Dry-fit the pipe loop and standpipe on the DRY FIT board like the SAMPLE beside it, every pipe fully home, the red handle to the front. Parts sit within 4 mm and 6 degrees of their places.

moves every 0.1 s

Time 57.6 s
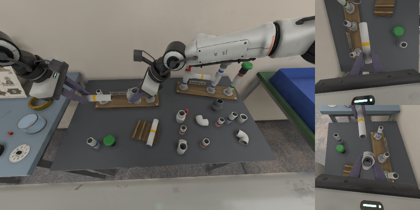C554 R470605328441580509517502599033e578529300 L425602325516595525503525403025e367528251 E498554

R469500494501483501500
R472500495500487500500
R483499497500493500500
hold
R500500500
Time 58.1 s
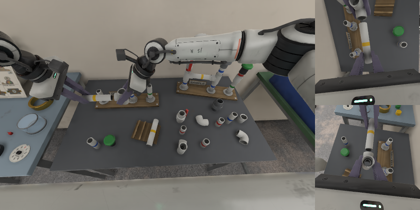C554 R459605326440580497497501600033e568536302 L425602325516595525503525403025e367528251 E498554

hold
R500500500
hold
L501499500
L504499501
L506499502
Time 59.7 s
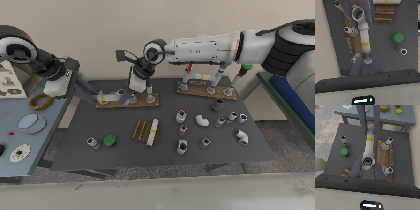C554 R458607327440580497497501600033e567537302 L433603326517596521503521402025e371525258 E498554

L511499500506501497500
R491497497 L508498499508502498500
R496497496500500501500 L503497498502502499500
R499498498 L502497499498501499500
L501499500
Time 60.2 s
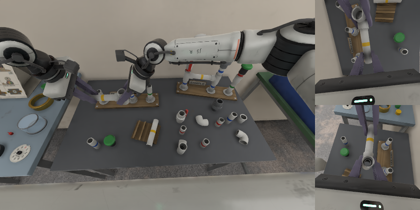C554 R458606326440580498497501600033e567536302 L433602326516595525503525403025e370526257 E498554

R499500500 L501499500
hold
hold
L501499500500501499524
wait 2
R500500500
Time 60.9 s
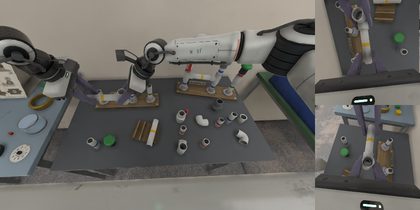C554 R458606326440580497497501600033e567536302 L433602326516595525502525403046e370526257 E498554

hold
hold
hold
L499501500
hold
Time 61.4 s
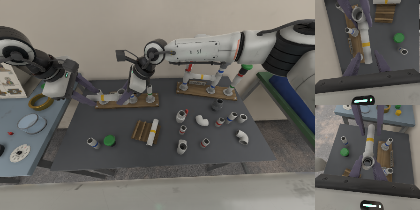C554 R458606326440580497497501600033e568537302 L433602326517595525502525403049e370526256 E498554

hold
L499494498
L498483495
L505480487499496500500
L520488476498489501500
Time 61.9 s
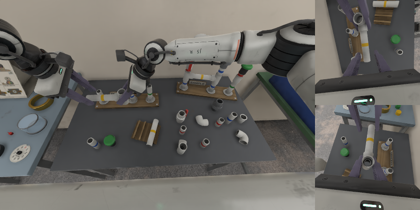C554 R458606326440580497497501600033e568537302 L435596322516596525507524403049e369525254 E498554

L533498470497485501500e510486514
L538507468496483500500e516484522
L540512469496482500500
L541514469496482500500
L542514470496482499500
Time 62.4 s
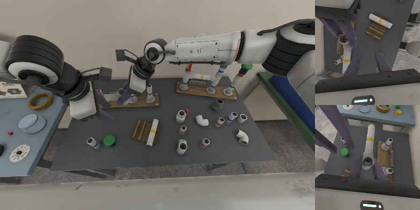C554 R458606326440580497497501600033e568536302 L456601304506597522538518409049e379517268 E498554

L542514471496482498500
L543514473496482498500e547495539
L545514475496482498500e553496537
L547514478497482498500e556501534
L548514481497482498500e558505529
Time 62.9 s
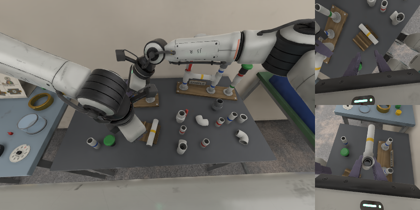C554 R458606326440580497497501600033e568537302 L481609290502598517566512426049e407515289 E498554

L549513484497483497500
L550513488497483497500
L551513492497482497500
L552512495497482497500
L551513497498483496500
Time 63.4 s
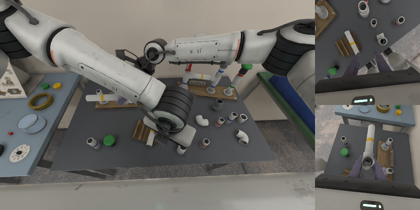C554 R458606326440580497497501600033e567536302 L509616284501599512588505452049e438522298 E498554

L550516499498483496500
L542519500499485497500
L530522500499489497500e528515497
L516519501500493498500
L506509502
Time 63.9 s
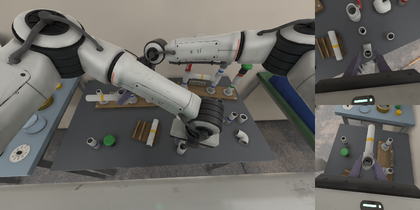C554 R458606326440580497497501600033e568536302 L526626284502599510596501472049e457531297 E498554

hold
L500499500500500499500
L499500500
hold
L500507500
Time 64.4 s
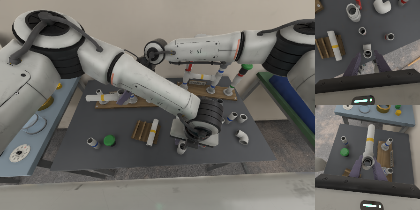C554 R458606326440580497497501600033e568537302 L526626284503599510596500472049e457532297 E498554

L500520500
L500530501
L500535501
L500532501
L500524501
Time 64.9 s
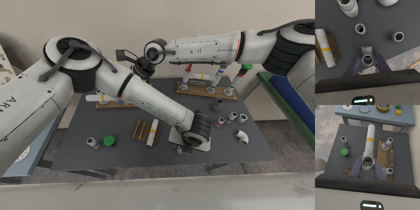C554 R458606326440580497497501600033e568536302 L526642284503599510596500472049e459541296 E498554

L500514501e501514499
L500506500e497511500
Le499503500
hold
hold
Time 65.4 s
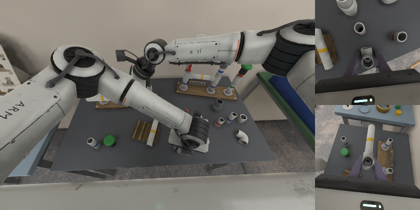C554 R458606326440580497497501600033e568537302 L526645285503599510596500472049e459545296 E498554

L500500500500500500460
L500499500500500500460
L500499500500500500460
L500500500
L500500500500500500490
L500500500500500500490
L500500500500500500490
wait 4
L499493500
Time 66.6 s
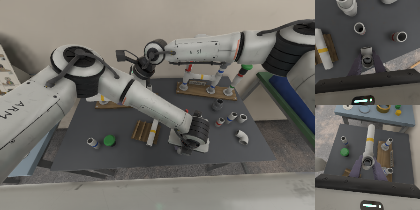C554 R458606326440580497497501600033e568537302 L526645285503599510596500472033e459545296 E498554

L496483500500501500500
L484478501500505500500
L470478502500510500500
L459481502500513500500
L454485502499514500500
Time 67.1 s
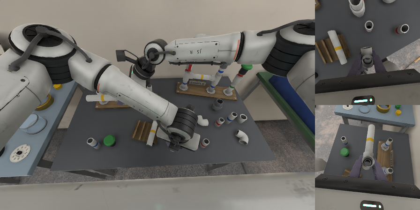C554 R458606326440580497497501600033e568537302 L514634285505599510592500460033e446536299 E498554

L451487502499514501500
L450488502500514501500
L451489503500514501500e449481491
L451490505499514501500e449482486
L451490507499514500500e447484480
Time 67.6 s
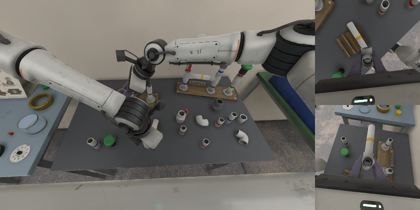C554 R458606326440580497497501600033e568537302 L490628287507599509579500439033e417526295 E498554

L452489509500514500500
L452489512500514501500
L453490515500515501500
L454489518500515501500
L454489519500514501500e459506464
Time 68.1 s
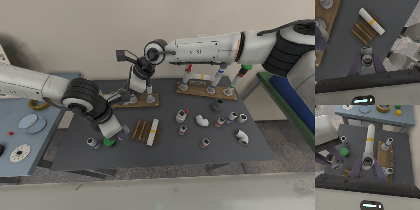C554 R458606326440580497497501600033e568537302 L461622295510599506557499418033e388521279 E498554

L455490521500515501500
L456490523500515500500
L457489524500515500500
L457489525500515501500
L457489526500515501500
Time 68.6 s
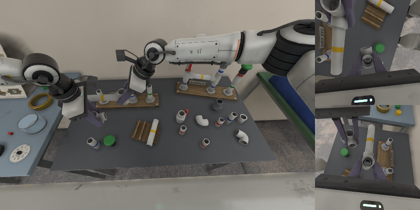C554 R458606326440580497497501600033e568537302 L436616308511599503532499405033e373525262 E498554

L457490526500515501500
L458490526500515501500
L461489526500514501500e500498499
L474490523500512501500e504494505
L488492519501509501500
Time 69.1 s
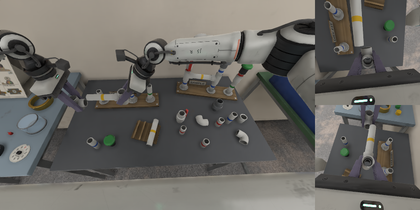C554 R458606326440580497497501600033e568536302 L416610322511599499507498400033e372525260 E498554

L497495512
L500498505500501500500
hold
hold
L502498501501500500500
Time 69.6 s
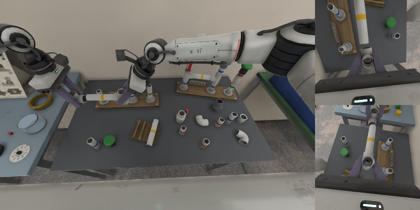C554 R458606326440580497497501600033e568536302 L415608325511599499503498400033e373524262 E498554

L505496502
L506497502
L506499501
L507500501
L508500500
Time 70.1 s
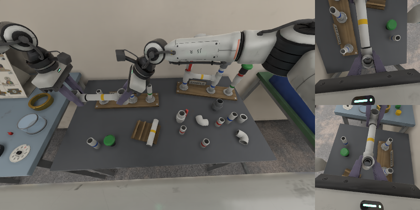C554 R458606326440580497497501600033e568536302 L418607326511599500503499400033e374523263 E498554

L506499499
L504499498
L505499498
R499500500 L508499498
R497500500500500501500 L511499499
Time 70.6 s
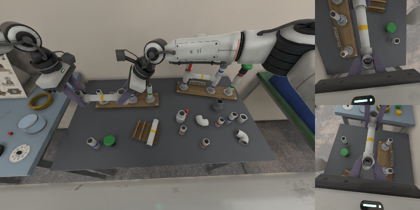C554 R458606326440580497497501600033e567537302 L421607325511599500503499400033e375523264 E498554

R495500500 L511500500499500499500
R493500500 L510501499496500499500
R489499499 L512500499494501498500
L512499500501501498500
R489497497 L511498501508501498500
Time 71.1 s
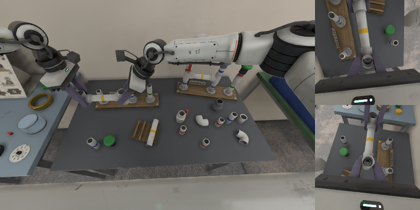C554 R458607327440580497497502600033e567537302 L423608325511599496504496400033e376523266 E498554

R493496496 L507497500505501499500
R498497497 L503498499500501499500
R499498499 L502499500498501499500
R498499499
hold
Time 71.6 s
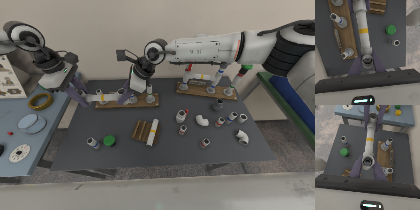C554 R458606327440580497497501600033e568537302 L423607325511599499503499400033e375523265 E498554

hold
R499504509 L500505509
R498509519500500500500 L499510520
R498514528 L498515529e515504521
R498516533 L498517533e518505523
